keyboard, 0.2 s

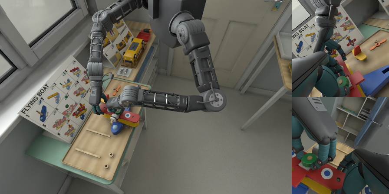R -258 760 485, 18 98 -7, -33 -1 -95, 47, tips 15 14 125, 24 76 125, 6 76 125, -10 43 56. L -173 740 456, 0 100 0, 94 0 -35, 25, tips 20 -26 124, 25 -66 125, 6 -66 125, -10 -43 55. Base. Camera 867, -2 81 59, 100 3 0

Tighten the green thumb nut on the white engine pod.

R> x15 L> r1 s1 q4 z4 thumb 2 14 2 index 1 -9 1 middle 0 -8 1
